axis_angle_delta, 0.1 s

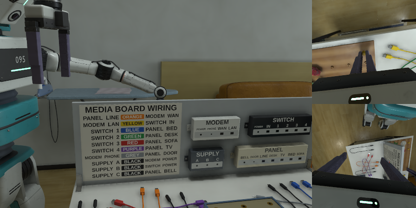R 342 -149 453, 0 0 -100, 0 100 0, 128. L 572 435 47, 5 -14 -99, 95 30 0, 13. Base. Camera 692 -777 538, -12 97 -23, 99 13 2

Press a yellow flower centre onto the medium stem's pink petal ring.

right position: 0.0 0.0 0.0
left position: 0.5 -1.7 3.7; rotation: -0.34 0.94 0.03 0.1; gripper: 0.0
base: 0.0 0.0 0.0
